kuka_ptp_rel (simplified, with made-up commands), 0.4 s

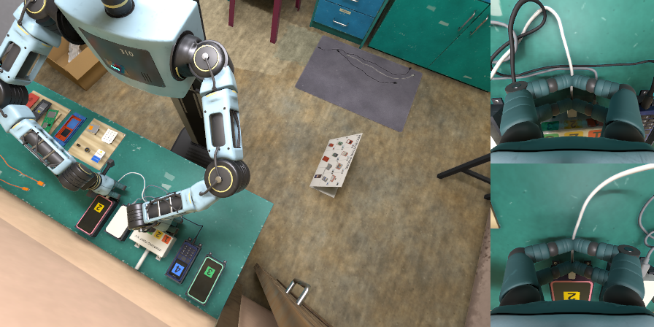R joints 67 26 -102 88 75 -70 -19, 404 -79 820, -9 0 -100, 8 100 0, 0, tips 19 -5 109, 19 6 109, -19 5 109, -19 -6 109. L joints 68 35 -102 86 76 -73 -41, 429 177 818, -12 9 -99, 12 99 8, 0, tips 19 5 110, 19 -6 110, -19 -6 107, -19 6 107. Torso joints 775. Base. Camera 425 477 1774, -30 -13 -95, -38 93 -1

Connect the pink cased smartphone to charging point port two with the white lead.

R: PTP_REL {A1 -0.15, A2 0.55, A3 -0.21, A4 1.68, A5 -0.60, A6 -0.03, A7 1.26}
R: GRIP(0.3)
L: PTP_REL {A1 -0.09, A2 1.04, A3 -0.18, A4 1.91, A5 -0.49, A6 0.01, A7 0.97}
L: GRIP(0.3)
SET_base({forward 0.5, left 0.0, turn_left -0.02})
